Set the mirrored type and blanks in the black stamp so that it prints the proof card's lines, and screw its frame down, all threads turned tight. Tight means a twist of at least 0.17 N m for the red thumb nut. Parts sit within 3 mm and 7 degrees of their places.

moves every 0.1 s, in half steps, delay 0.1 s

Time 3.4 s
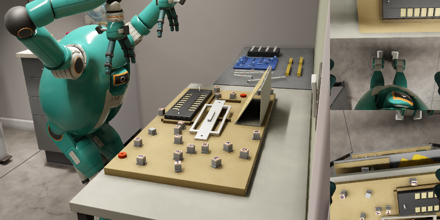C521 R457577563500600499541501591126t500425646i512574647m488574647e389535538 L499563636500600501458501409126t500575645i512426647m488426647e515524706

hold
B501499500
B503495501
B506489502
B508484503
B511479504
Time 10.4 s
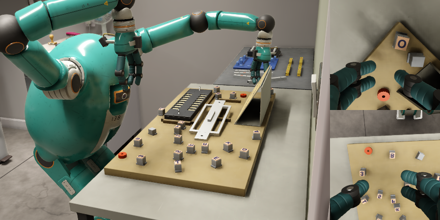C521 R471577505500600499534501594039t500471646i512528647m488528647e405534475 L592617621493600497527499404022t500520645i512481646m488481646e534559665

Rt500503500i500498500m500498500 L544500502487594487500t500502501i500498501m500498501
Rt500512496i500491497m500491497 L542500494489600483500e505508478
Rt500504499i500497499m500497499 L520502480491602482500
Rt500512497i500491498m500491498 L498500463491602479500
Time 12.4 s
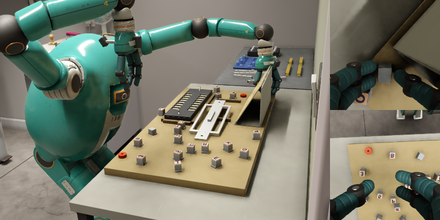C521 R471577505500600499534501594027t500477645i512522647m488522647e405535475 L597625609505599484405500469023t500520645i512481647m488481647e536566665

Lt500497500i500504500m500504500
L500502500t500498499i500502499m500503499
L500504500499502498500t500496499i500504499m500504499
Lt500500501i500501500m500501500
L501502502500500500500t500498500i500503500m500503500
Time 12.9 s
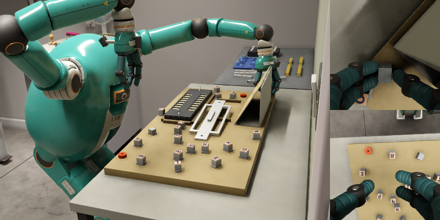C521 R471577505500600499534501594027t500477645i512522647m488522647e405535475 L597626609506598483405500470017t500518644i512483646m488484646e536566666

Lt500498499
Lt500496499i500503499m500503499
L500498500m500503499
L500482500500498500500
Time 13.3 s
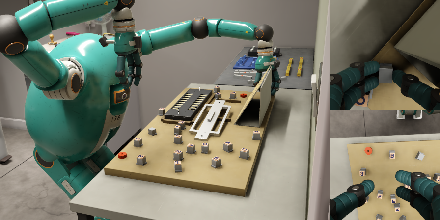C521 R471577505500600499534501594027t500477645i512522647m488522647e405535475 L597626609505598483405500470015t500517645i512485646m488485646e536566666

L492464503500494500500
L465454513500486500500i500503499
L435454525501476502500e473460565
L412466538501470502500e462460584
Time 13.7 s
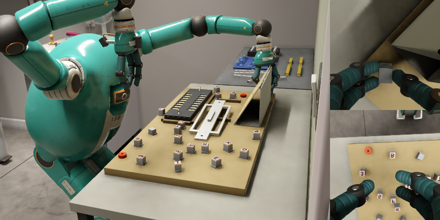C521 R471577505500600499534501594027t500477645i512522647m488522647e405535475 L594620610506598484406500465015t500517645i512485646m488485646e534563669

L398482542501468502500e457470588
L392496539501468502500e455480581
L388498529501466502500
L386502512501466502500
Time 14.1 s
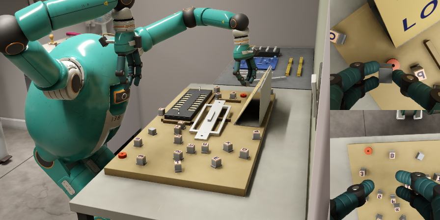C521 R471577505500600499534501594027t500477645i512522647m488522647e405535475 L573615618510599486417501444015t500517645i512485646m488485646e525556687

L385500488500466500500
L392500462498466501500
L402500440499466503500e514478467
L411502422499468503500
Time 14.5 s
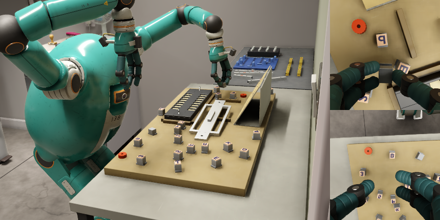C521 R471577506500600499534501594027t500477645i512522647m488522647e405535475 L547615615514599490436501423015t500517645i512485646m488485646e521552691

L419500412498468501500
L427500414498468501500
L436500423497470499500e526476407
L453504442499478498500
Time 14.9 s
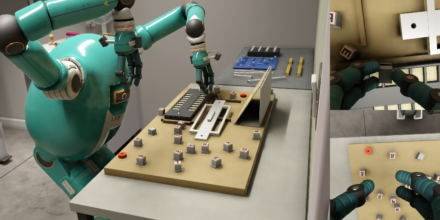C521 R471577505500600499534501594027t500477645i512522647m488522647e405534475 L532615599515599493453501412015t500517645i512485646m488485646e527549678

L470506465500486500500
L487506484
L498502497498498501500
hold
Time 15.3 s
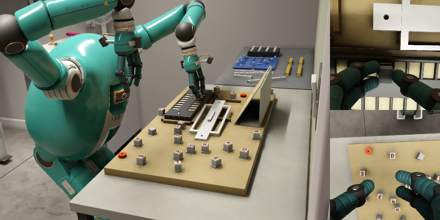C521 R471577505500600499534501594027t500477645i512522647m488522647e405534475 L525616590517598495463501407015t500517645i512485646m488485646e530546666

hold
L500508500
L500514500
L500516500
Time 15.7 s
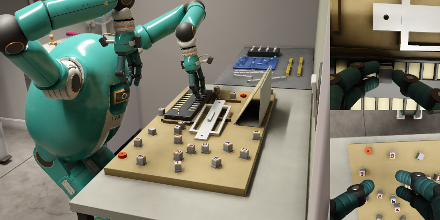C521 R471577505500600499534501594027t500477645i512522647m488522647e405534475 L525617590517598494463500407015t500517645i512485646m488485646e530547666

L500512500
L500510500
L500508500
hold
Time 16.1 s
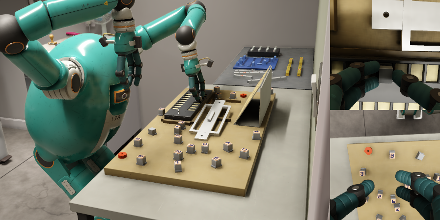C521 R471577505500600499534501594027t500477645i512522647m488522647e405534475 L525619590517598494463500407015t500517645i512485646m488485646e530548666

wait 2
Lt500498500i500501500m500501500
Lt500499500i500501500m500501500
Lt500502500i500498500m500498500
Lt500503500i500497500m500497500
Lt500504500i500496500m500496500
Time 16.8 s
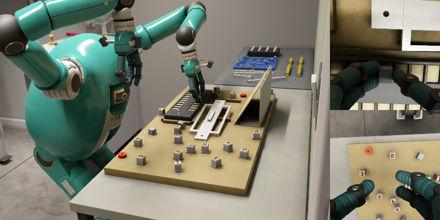C521 R471577505500600499534501594027t500477645i512522647m488522647e405534475 L525620590517598494463500407018t500519645i512484646m488484646e530548666

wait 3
Lm500499500
hold
hold
L501484502500502500500
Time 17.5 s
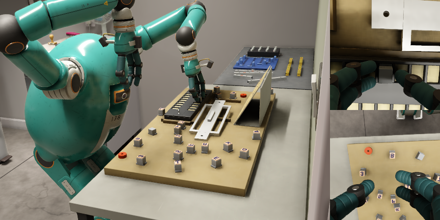C521 R471577505500600499534501594027t500477645i512522647m488522647e405534475 L525620590517598494463500407024t500522646i512481646m488481646e530548666

L504470507501508502500
L525468524505524504500i500499500m500499500
L550474544510542508500
L569484563512556511500m500499500
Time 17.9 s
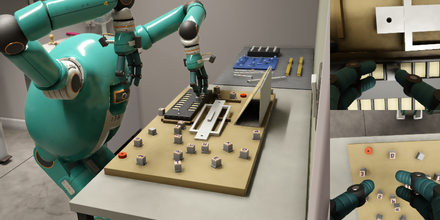C521 R471577505500600499534501594027t500477645i512522647m488522647e405534475 L529615594514599494452502412024t500522646i512480646m488480646e529547669

L577496572512562511500i500499500m500499500e485518557
L573506569511562510500t500501500e487518546
L562514560509554511500e492516532
L541522538505538508500e498516516
